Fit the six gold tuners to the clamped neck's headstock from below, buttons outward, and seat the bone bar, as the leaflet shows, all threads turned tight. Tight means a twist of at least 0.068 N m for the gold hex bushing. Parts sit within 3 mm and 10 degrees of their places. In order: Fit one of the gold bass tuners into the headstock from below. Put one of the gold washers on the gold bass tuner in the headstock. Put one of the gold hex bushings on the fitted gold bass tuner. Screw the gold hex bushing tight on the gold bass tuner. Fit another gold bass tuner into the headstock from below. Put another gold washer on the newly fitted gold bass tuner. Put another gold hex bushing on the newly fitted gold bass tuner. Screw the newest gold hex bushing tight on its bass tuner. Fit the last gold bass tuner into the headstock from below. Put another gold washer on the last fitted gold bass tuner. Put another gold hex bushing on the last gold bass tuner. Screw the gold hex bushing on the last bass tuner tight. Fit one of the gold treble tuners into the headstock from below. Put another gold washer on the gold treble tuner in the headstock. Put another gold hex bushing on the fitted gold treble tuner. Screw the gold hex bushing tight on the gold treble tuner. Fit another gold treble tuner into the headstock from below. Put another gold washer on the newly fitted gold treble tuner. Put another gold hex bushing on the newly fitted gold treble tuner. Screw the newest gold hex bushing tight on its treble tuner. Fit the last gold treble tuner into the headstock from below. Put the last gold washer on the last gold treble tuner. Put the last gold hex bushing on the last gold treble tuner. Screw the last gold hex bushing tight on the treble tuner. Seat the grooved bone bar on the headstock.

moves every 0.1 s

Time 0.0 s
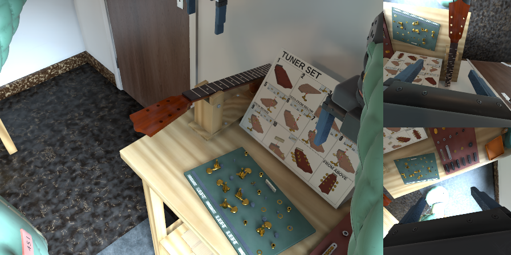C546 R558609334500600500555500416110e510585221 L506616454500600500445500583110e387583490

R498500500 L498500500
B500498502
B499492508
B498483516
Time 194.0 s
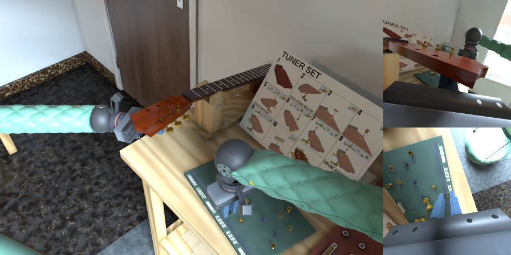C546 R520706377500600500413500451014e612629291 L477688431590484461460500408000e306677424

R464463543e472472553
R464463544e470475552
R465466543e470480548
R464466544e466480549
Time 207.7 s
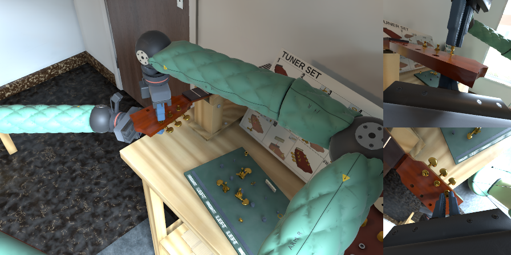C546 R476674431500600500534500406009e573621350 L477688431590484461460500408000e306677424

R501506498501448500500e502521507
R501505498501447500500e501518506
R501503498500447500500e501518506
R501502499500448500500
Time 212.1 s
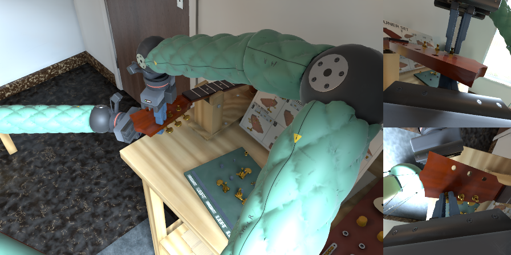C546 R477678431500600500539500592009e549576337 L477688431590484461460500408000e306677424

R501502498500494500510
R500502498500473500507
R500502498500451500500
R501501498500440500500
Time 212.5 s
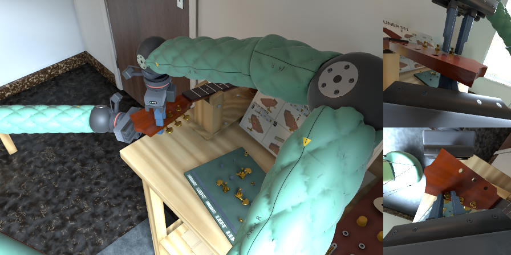C546 R477678431499600500505500600019e554582339 L477688431590484461460500408000e306677424

R501499499500439500500
R500499498500439500500e518531513
R499500498501440500500
R499500498501440500500
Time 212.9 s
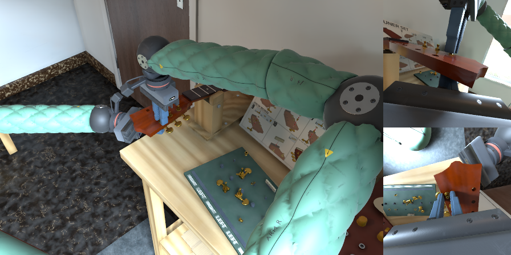C546 R477678431500600499435501576016e562594342 L477688431590484461460500408000e306677424

R500501499500439500500e513531511
R501500499500440500500
R500500498500440500500
R500500498500438500500e510528510
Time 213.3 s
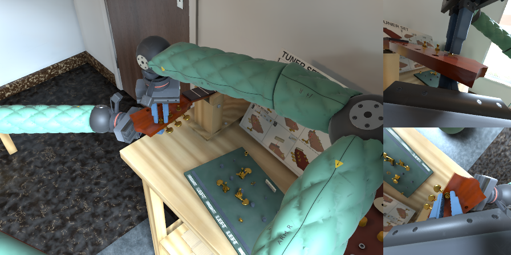C546 R477678431501600500401501489016e568605345 L477688431590484461460500408000e306677424

R500501498500438501500 L501496498
R501501499500440501500e507526509
R501501498500443500500 L501497498
R500499498500442500500
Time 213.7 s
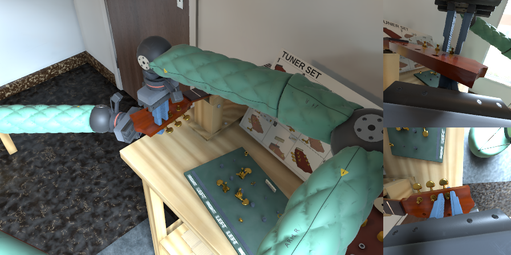C546 R477678431500600500436500423016e572615348 L477688431591484461460500408000e306677424

R500500498500442500500e503522508
R500501499500442500500
R500501499500442500500e502519507
R500501499500441500500
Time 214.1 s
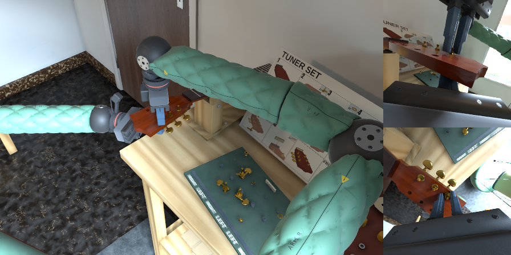C546 R477678431501600500523500403016e573622350 L477688431590484461460500408000e306677424

R501500498500441501500
R500500498500441501500e502520506
R500500498500442500500
R500500498501442500500
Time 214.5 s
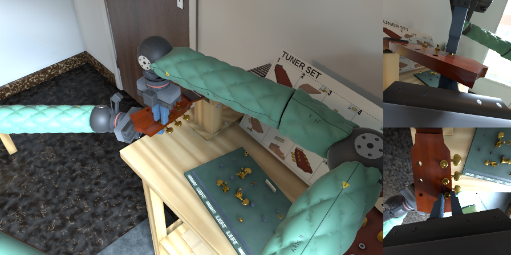C546 R477678431500600500588500452016e575629352 L477688431590484461460500408000e306677424

R500501498500441500500e500518506
R501500499500454500500
R500500499500477500500
hold
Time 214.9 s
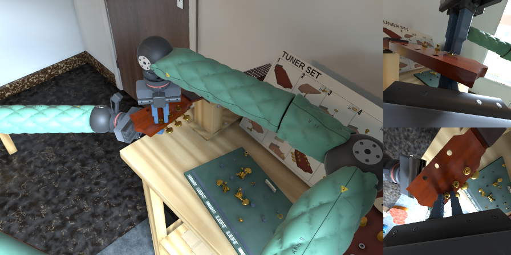C546 R477678431500600500599500512016e575634353 L477688431590484461460500408000e306677424

hold
hold
R501500498500500500484
hold
hold
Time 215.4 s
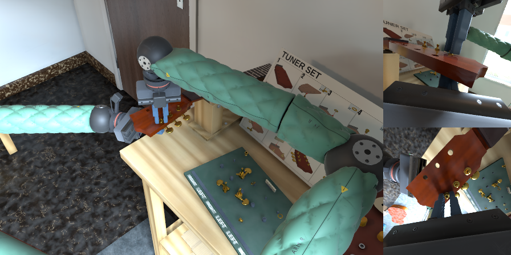C546 R477678431500600500599500513010e575634353 L477688431590484461460500408000e306677424

hold
R501500499501513500500
R501500499501534500500
R501500499500549500500e497488499
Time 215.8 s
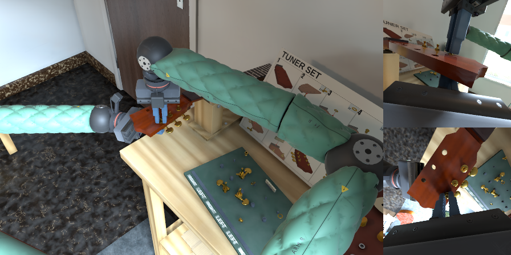C546 R477678431500600500600500491009e575633352 L477688430590484461460500408000e306677424

R501500499500555500500
R501500499500557499500
R501500499500557499500
R501500499500557500500e495484498
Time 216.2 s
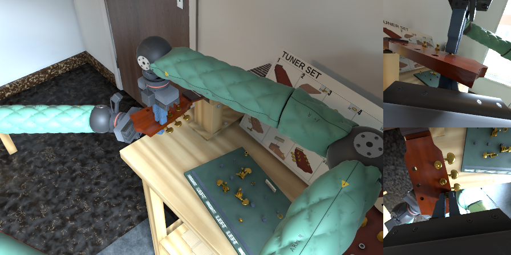C546 R476678431500600500563500423009e574627351 L477688431590484461460500408000e306677424

R501500498501556500500
R501500498501557499500
R501500498500557499500
R501500498499557500500e493482498
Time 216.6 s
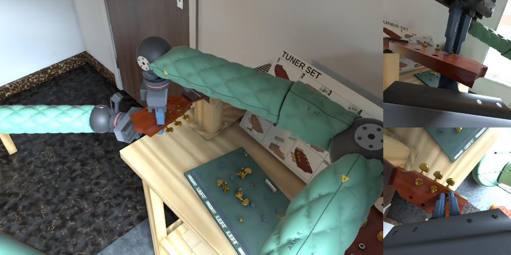C546 R476678431500600500489500401009e573620349 L477688431590484461460500408000e306677424

R501500498500557500500
R501500498500556499500
R501500498500556499500
R501500498500556499500e489480498
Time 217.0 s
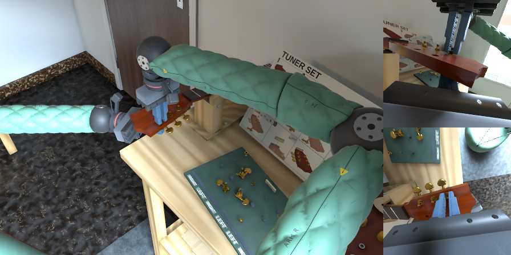C546 R477678431500600500420500440009e571612347 L477688431590484461460500408000e306677424

R501500498500556500500
R501500498500556500500
R501500498500556500500e487479497
R501500498499557499500
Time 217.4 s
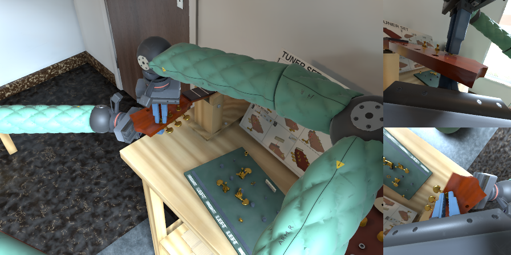C546 R477678431499600500400499506009e567602344 L477688431590484461460500408000e306677424

R501500498499556499500
R501500498500556499500e484477497
R500500498500557500500
R500500498500556500500
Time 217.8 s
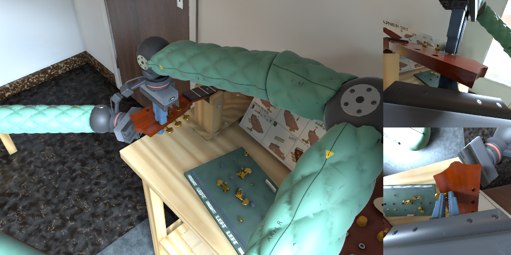C546 R477678431500600500435500576009e561592342 L477688431590484461460500408000e306677424

R500500498500556500500e478475496
R500500498500557499500
R501500498499556499500
R501500498499544500500
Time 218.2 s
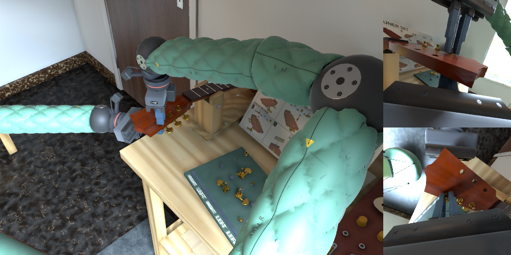C546 R477678431500600500521500598009e552580338 L477688430590484461460500408000e306677424

R501500498500522500500
hold
hold
hold
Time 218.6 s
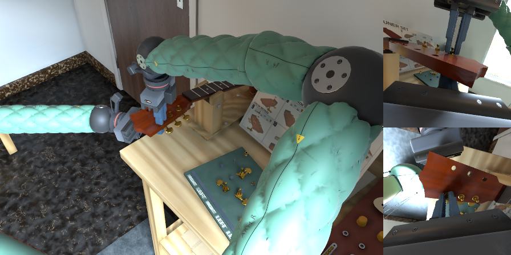C546 R477678431500600500539500592009e550578337 L477688431590484461460500408000e306677424

R500500498500475500510
R500500498500451500507
R501500498500439500500
R501500499500440500500e521533513
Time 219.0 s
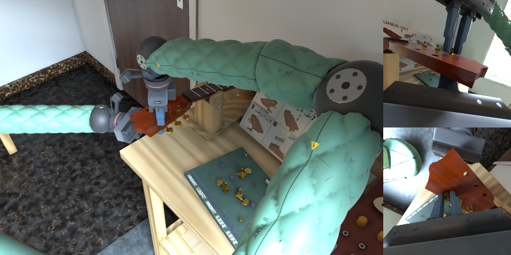C546 R477678431500600500486500599016e557586340 L477688431591484461460500408000e306677424

R500500499500439500500
R500499499500439501500
R500500498500439501500e515531511
R501500498501439500500
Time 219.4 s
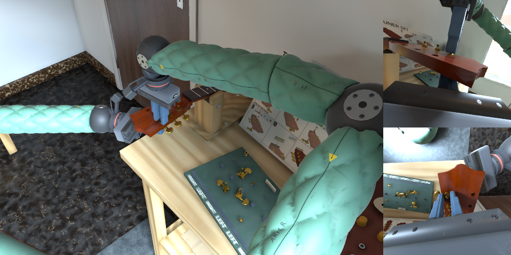C546 R477678431500600499415500553016e564598343 L477688431590484461460500408000e306677424

R500500498501439500500
R500501498500440500500e510529511
R501501499500439500500
R500500499500439500500e508526509
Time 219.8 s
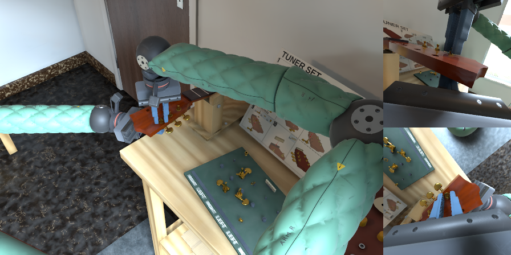C546 R477678431501600500405500468016e569608346 L477688431590484461460500408000e306677424

R500500498500441501500
R500500498500442500500e505523508
R501500498500442500500
R500500499500442500500e503521508
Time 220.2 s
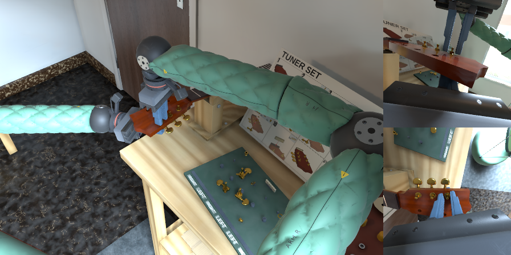C546 R477678431501600500451500413016e572617349 L477688431590484461460500408000e306677424

R500501498500442500500
R500500498500442500500
R500501498500443500500e502521507
R501500499500442501500
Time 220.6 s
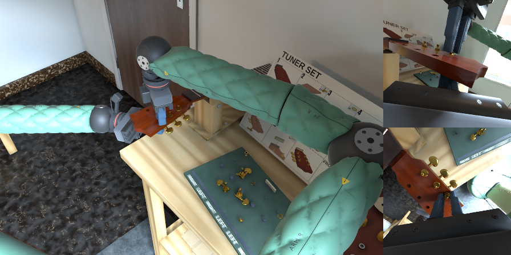C546 R477678431500600500541500409016e574625351 L477688431590484461460500408000e306677424

R501500499500442500500e501518506
R500500499500442500500
R500501498500442500500
R500500498500442500500e500515505
